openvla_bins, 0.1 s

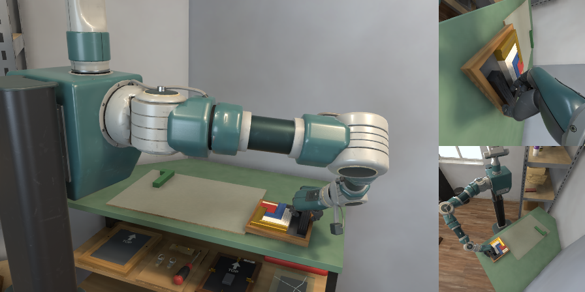R 259 212 1074, 16 55 82, -94 -17 30, 21, tips 15 22 124, 15 72 125, 6 43 73, -10 40 66, -21 39 59. Base. Camera 1428, 3 -94 -33

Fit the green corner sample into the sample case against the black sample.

128 124 127 128 128 128 57 128 128 128 128 128 128 128 128 128 128 128 128 128 128 128 128 128 128
